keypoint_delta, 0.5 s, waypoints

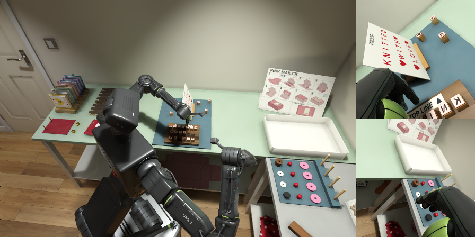R 244 817 492, 0 100 0, 78 0 62, 96, tips 15 -12 123, 21 106 124, 4 106 125, -13 107 122, -28 104 102. L 36 1010 944, 0 100 1, -9 1 -100, 15, tips 15 -26 125, 15 -68 125, 6 -43 74, -10 -40 65, -22 -39 59. Base. Camera 1107, -2 72 70, 100 2 0

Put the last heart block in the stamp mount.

R498499501500499499500499499 L498500500501499505500499496t500500500i500500500m500500501r500500500l500500500 B506495477
